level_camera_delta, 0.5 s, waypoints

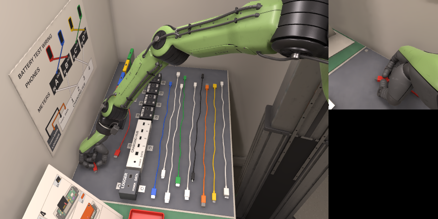R -235 818 499, 14 90 -40, -98 8 -15, 0, tips 17 36 106, 18 57 108, 6 44 75, -10 41 66. Base. Camera 824, 0 73 69, 100 0 0

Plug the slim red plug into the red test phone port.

R496498499509534500513t500490500i499510499m499500500r500500500 B500500500
